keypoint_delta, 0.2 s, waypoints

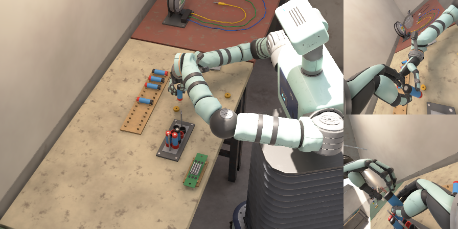R -28 1266 1362, 7 1 -100, -100 0 -7, 16, tips 12 24 104, 17 52 106, 3 53 105. L -27 1224 1354, 0 100 0, 38 0 -93, 30, tips 12 -18 105, 18 -61 106, 3 -60 105. Base. Camera 1422, -3 71 70, 100 5 0

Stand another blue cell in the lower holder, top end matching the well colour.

R500502500486498498514498500t502518494i499487495m501495498 L500510500501500497498500505t500500500i500500500m500500500 B500500500
